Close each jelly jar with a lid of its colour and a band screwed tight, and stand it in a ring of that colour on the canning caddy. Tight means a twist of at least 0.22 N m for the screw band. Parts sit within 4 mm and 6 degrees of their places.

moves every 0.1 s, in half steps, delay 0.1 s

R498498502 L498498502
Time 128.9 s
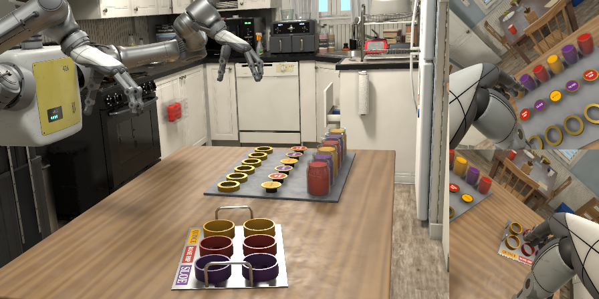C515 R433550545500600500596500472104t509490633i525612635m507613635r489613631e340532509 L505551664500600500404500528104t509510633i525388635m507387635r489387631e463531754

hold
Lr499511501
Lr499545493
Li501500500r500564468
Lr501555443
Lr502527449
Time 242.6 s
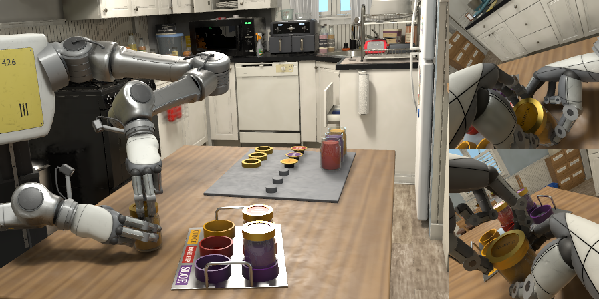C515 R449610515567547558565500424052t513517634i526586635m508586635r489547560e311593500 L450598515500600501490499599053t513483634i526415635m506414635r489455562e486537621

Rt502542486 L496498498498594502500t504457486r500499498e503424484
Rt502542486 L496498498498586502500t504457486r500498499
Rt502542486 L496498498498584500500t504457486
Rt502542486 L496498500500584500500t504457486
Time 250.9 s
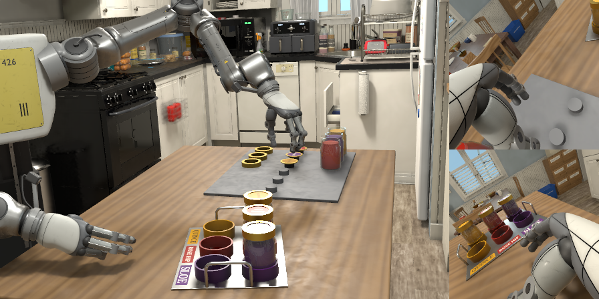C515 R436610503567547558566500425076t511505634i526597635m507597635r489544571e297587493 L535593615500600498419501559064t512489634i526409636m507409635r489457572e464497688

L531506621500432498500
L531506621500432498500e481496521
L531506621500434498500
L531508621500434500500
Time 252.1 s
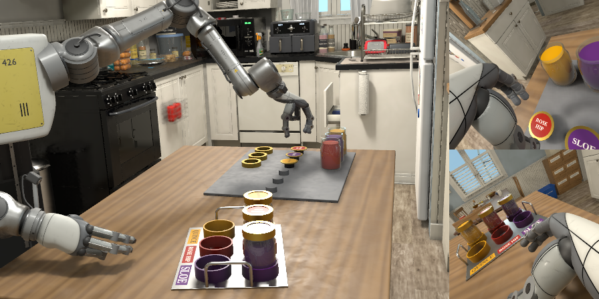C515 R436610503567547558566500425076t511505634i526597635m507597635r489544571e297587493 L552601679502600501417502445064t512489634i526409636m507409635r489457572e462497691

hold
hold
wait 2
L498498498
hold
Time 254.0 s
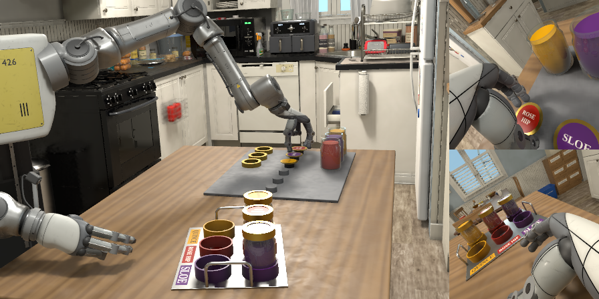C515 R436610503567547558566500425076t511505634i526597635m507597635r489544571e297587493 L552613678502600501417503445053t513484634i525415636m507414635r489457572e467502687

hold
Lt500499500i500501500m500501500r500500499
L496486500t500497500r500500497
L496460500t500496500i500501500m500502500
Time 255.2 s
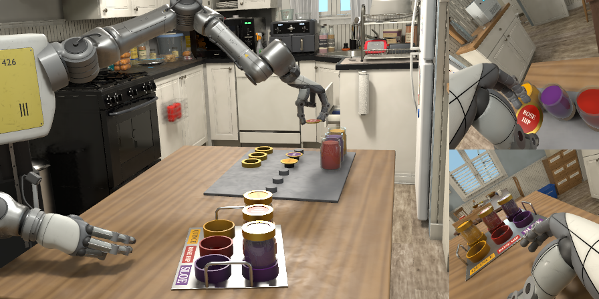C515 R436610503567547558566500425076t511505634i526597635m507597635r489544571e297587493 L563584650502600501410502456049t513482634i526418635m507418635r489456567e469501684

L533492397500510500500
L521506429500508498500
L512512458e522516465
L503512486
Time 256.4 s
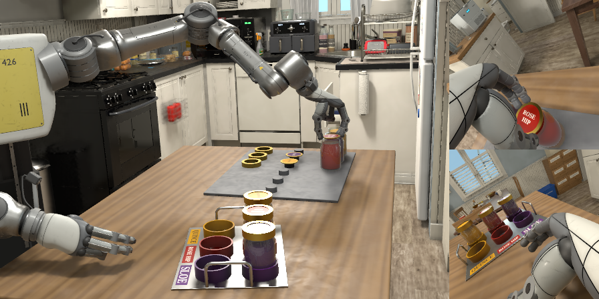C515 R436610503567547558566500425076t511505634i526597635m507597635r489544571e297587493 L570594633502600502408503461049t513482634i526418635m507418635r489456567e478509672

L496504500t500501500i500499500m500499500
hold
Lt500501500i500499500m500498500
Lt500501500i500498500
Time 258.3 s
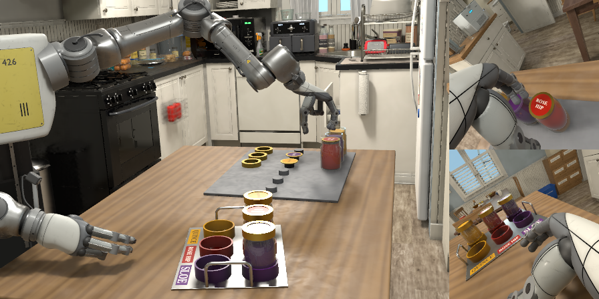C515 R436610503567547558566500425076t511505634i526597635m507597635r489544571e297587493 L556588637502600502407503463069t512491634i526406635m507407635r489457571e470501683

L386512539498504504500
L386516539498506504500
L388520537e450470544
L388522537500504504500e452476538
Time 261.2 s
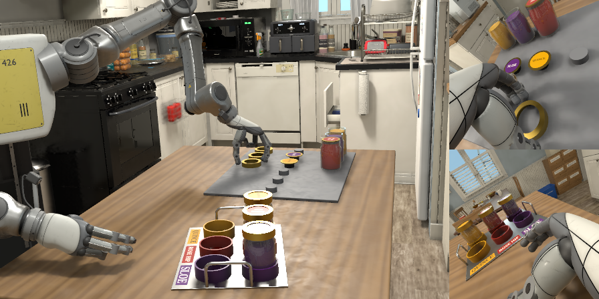C515 R436610503567547558566500425076t511505634i526597635m507597635r489544571e297587493 L512615652500600500405500469066t512490634i526409635m507408635r489457571e460496693

L498500500t502489500i500511500m500510500
Lt501496500i500505500m500505500
Lt500495499i499502500
Lt501480497i498508499m500508498r500499498
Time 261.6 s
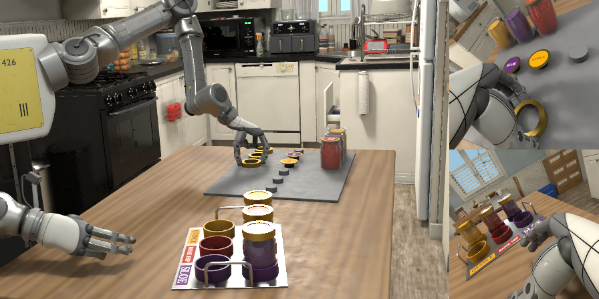C515 R436610503567547558566500425076t511505634i526597635m507597635r489544571e297587493 L512615652500600500405500469056t512487634i526415635m507415636r489457571e460496693

L496494500t503466493i498515498m500514496r500500497
L496474502500498500500t503462491i498518497m500517495r500500497
L502450500500492500500t503462490i498521496m500519494r500500497
L530430491500472498500t503462490m499520494r500500497
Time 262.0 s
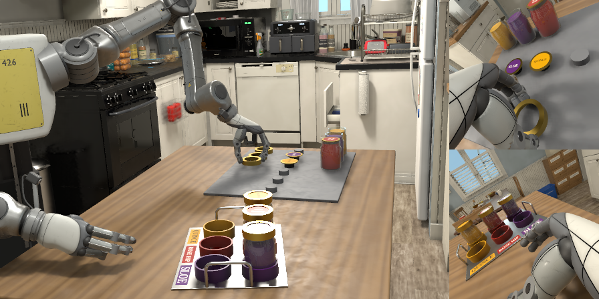C515 R436610503567547558566500425076t511505634i526597635m507597635r489544571e297587493 L513608652500600500407500464053t513484634i526415635m507415635r489456567e457493695

L559422481500452500500t503463490r500500497
L583430472500442500500t503462490r500499497
L598442466502440500500t503462490r500499497
L604450463502440500500t503462490r500499497
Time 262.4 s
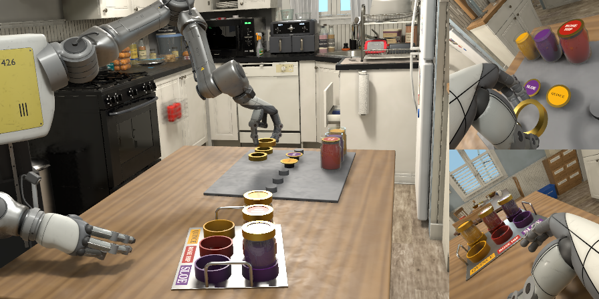C515 R436610503567547558566500425076t511505634i526597635m507597635r489544571e297587493 L529595647500600499426500433053t513484634i526415635m506416635r489456564e463497690

L606454461502438500500t503463490m500518495r500499497
L606456461502438500500t503463490
L606458463502440498500t503464490i498520496r500499498e569548383
L602464464502444498500t502464491i498519497r500499499
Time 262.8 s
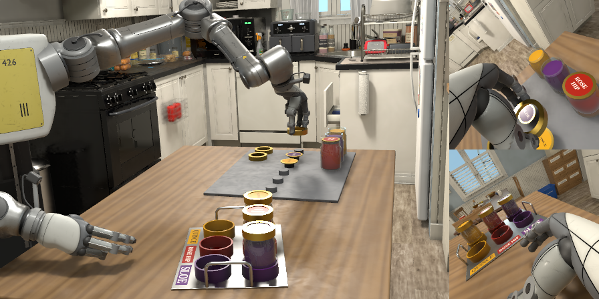C515 R436610503567547558566500425076t511505634i526597635m507597635r489544571e297587493 L553587639499600499463499407053t513484634i526415635m506416635r489454561e478507671

L594468464502448496500t502464491
L571484473502458498500t502465491
L547498482502470498500t502465491m501517495
L522506493502482496500t502466492
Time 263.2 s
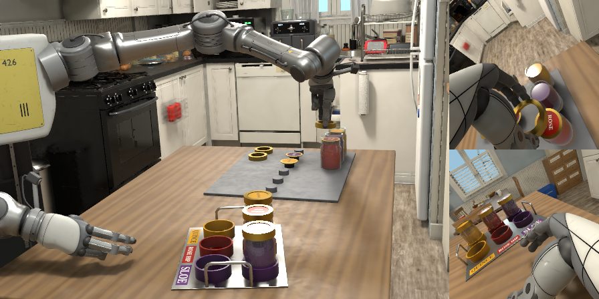C515 R436610503567547558566500425076t511505634i526597635m507597635r489544571e297587493 L569584633498600499493499400053t513484634i526415635m506415635r489454560e486517645

L504506500t502466492i498518497
Lt502467492m500517496
L496498502t502467492m499516496
Lt502467492
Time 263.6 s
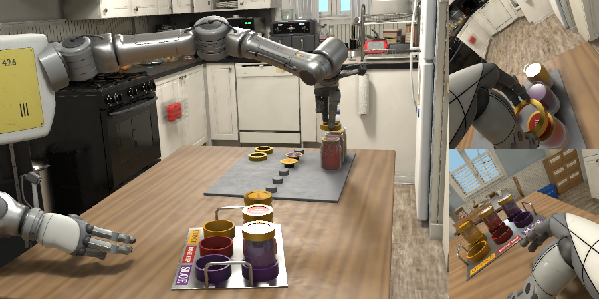C515 R436610503567547558566500425076t511505634i526597635m507597635r489544571e297587493 L570585633500600500496500400053t513484634i526415635m507415635r489454560e487519642

Lt502467492
Lt501468492
L496510502t501468492
L494528500t501467492
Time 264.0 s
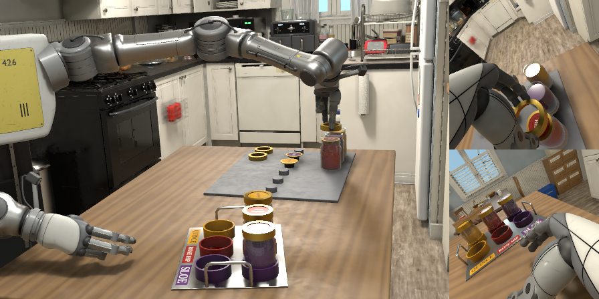C515 R436610503567547558566500425076t511505634i526597635m507597635r489544571e297587493 L570586633500600500496500400053t513484634i526415635m506415635r489454560e487520642

L494534498t501467492
L496528500t501466492
L496520500t501466492
L496514502t501466492
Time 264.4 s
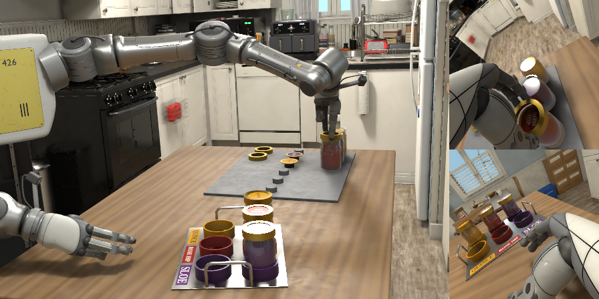C515 R436610503567547558566500425076t511505634i526597635m507597635r489544571e297587493 L570593632500600500496500400053t513484634i526415635m506415635r489454560e487523641

L496508502500518498500t501466492
L496504500500542498500t501466492
L496502502498568500500t501466492m500517496
L496504502498586500500t501466491e480458585
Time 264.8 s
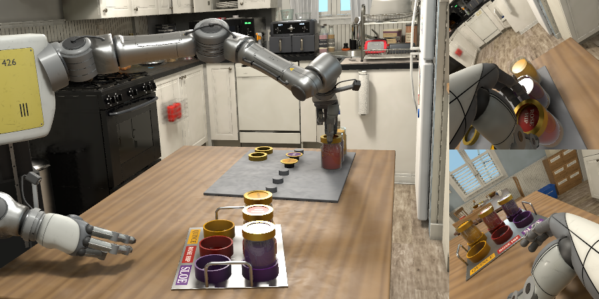C515 R436610503567547558566500425076t511505634i526597635m507597635r489544571e297587493 L570594633500600500468500405053t513484634i526415635m506415635r489454560e486519651

L496506502500596500500t501465491i498519496m500517495
L496504500500600500500t501465491
L496504500498600502500t501464490i498520496m500518495
L496504500498600502500t501463490
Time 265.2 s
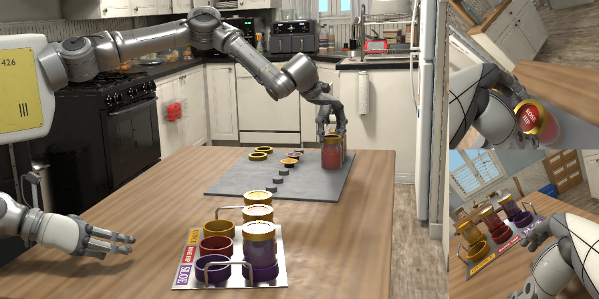C515 R436610503567547558566500425076t511505634i526597635m507597635r489544571e297587493 L570594633500600500413500450053t513484634i526415635m506415635r489454560e479511669

L496504500498600500500t501463490
L496504500498600500500t501463490
L496504500498588500500t501463490
L496504500498570498500t501464491
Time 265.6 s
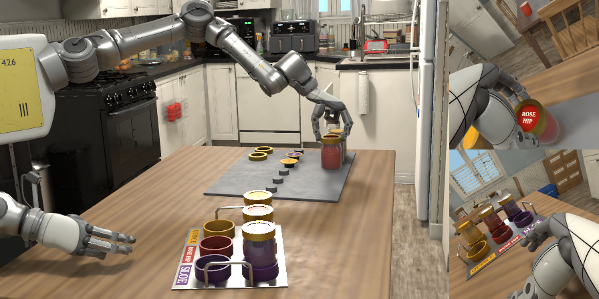C515 R436610503567547558566500425076t511505634i526597635m507597635r489544571e297587493 L570594633500600500402500518053t513484634i526415635m506415635r489454560e474507678

L496504500498544498500t501464491
Lt501464491
L496502500500504500500t501465491i497519497
Lt501465491
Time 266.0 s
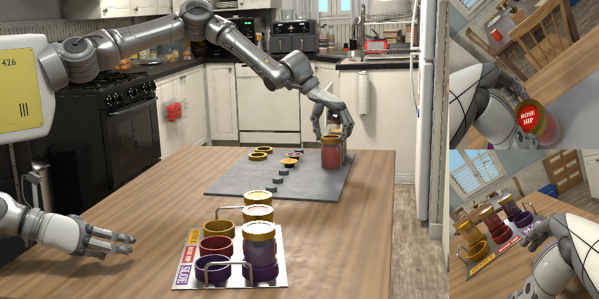C515 R436610503567547558566500425076t511505634i526597635m507597635r489544571e297587493 L570594632501600499407501537053t513484634i526415635m506416635r489454560e474506678

Lt501465491m501517495
L498486502t501465491
L496464502t501465491
L484450489500500500500t500465491
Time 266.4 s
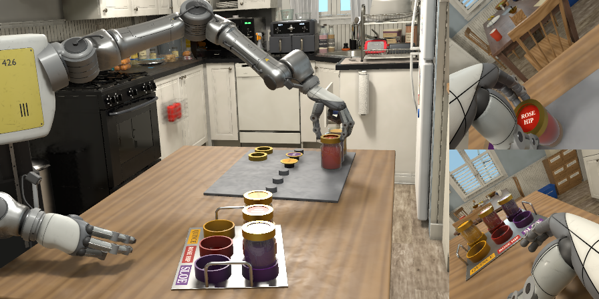C515 R436610503567547558566500425076t511505634i526597635m507597635r489544571e297587493 L570592633500600500407500537053t513484634i526415635m507415635r489454560e473505679

L465454470t500465491
L440466447500498500500t500466491
L421482428t500466492
L412494418500496500500t500466492i498518497
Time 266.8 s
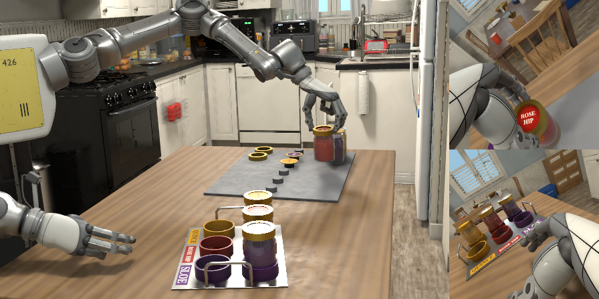C515 R436610503567547558566500425076t511505634i526597635m507597635r489544571e297587493 L559585622500600500407500536053t513484634i526415636m507416635r489454560e470501683

L408498414t500466492m499516496
L408498414498498502500t500466492
L408498416498498502500t500467492
L408498416500498502500t500468493m500516496
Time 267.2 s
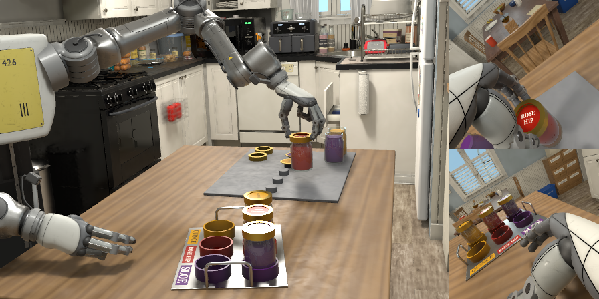C515 R436610503567547558566500425076t511505634i526597635m507597635r489544571e297587493 L540586603501600500406501534053t513484634i526415636m507416635r489454560e470501682

L408498416500498502500t500468493i498517497
L408500414500498502500t500468493m500515496e526516463
L410500414500498500500t500468493e530518451
L410498414500498500500t500468493
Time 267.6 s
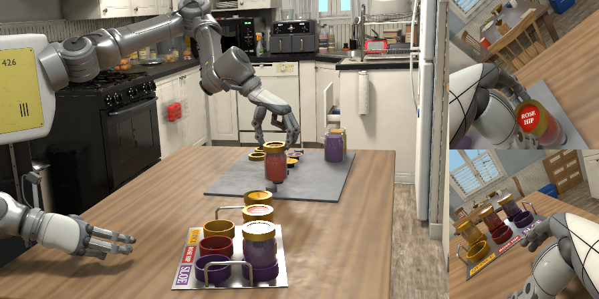C515 R436610503567547558566500425076t511505634i526597635m507597635r489544571e297587493 L521586584501600500405501532053t513484634i527415636m507416635r489454560e475504675

L408500418500498502500t500467492
L410500418500498502500t500467492m500516496
L410500416500498500500t500466492i497518497
L408500414500498500500t501465491m500517495e532532405
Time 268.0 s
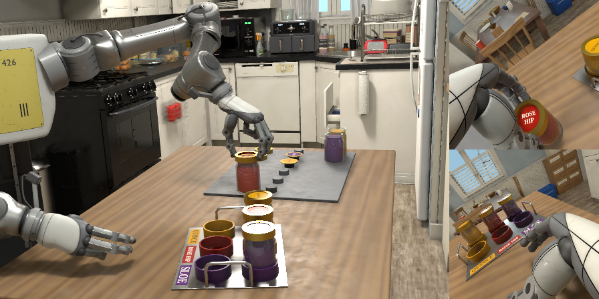C515 R436610503567547558566500425076t511505634i526597635m507597635r489544571e297587493 L502587566500600500405501530053t513484634i527415636m507416636r489454560e482511661

L408502416500498500500t501465491e527528395
L408502416502498500500t501465491e521530385
L410500416500498502500t501465491e513530384
L410500416500498502500t501465491i498519496e505526380
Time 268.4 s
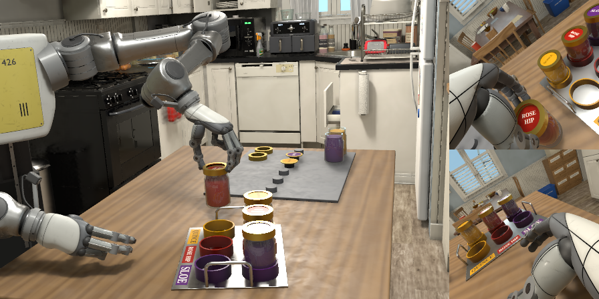C515 R436610503567547558566500425076t511505634i526597635m507597635r489544571e297587493 L483588547500600500404500528053t513484634i526415636m507416635r489454560e487517638

L408502416500498500500t501465491e497528376
L408502416500498500500t500465491e488530373
L410504416500498500500t500465491e477526375
R508496510 L412504418500496500500t500466492i497518497e471522379
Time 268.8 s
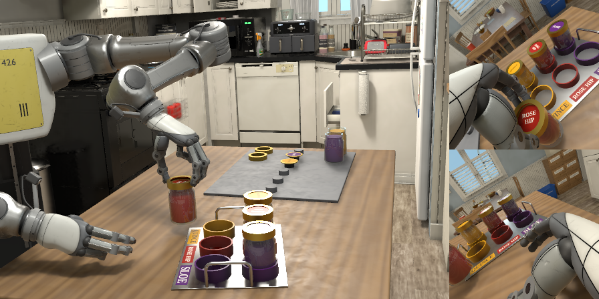C515 R436610503567547558566500425076t511505634i526597635m507597635r489544571e297587493 L464590528500600500404500527053t513484634i527416635m507416635r489454560e485523611

R523498523 L413506422t500466492m500516496e463520384
R537498534 L434514443t501466492
R542500542 L465524470t500467492i497517497
R542498542 L488522491t500467493
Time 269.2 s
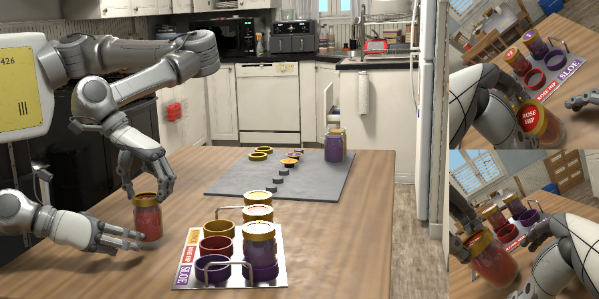C515 R443610509567547558566500425076t511505634i526597635m507597635r489544571e305590497 L450594515500600501403500525053t513484634i527416636m508416636r489454560e478527592

R538496536t500501500i500499500m500499500 L498512502t500468493
R525498523t501505500i500495500m500496500 L500504504t500468493m499515496
R509498512t501508500i500492500m500492500 Lt501467492
R500498504t502510500i500490500m500490500 Lt501467492
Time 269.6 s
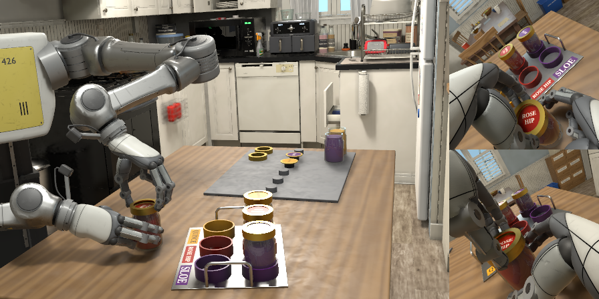C515 R449610515567547558566500425068t512509634i526592635m507594635r489544571e310592500 L451596515500600500403500525053t513484634i526416635m507416636r489454560e478529592

Rt502511500i500489500m500489500 L496496500t501466492i498518497m500516496
Rt502511500i500489500m500489500 Lt501464491i498519496m500517495
Rt500509500i499496500m500497500 Lt501464491
Rt502525496i499489499m500491498r500500497 L498498502t501467493i498517497m500515496
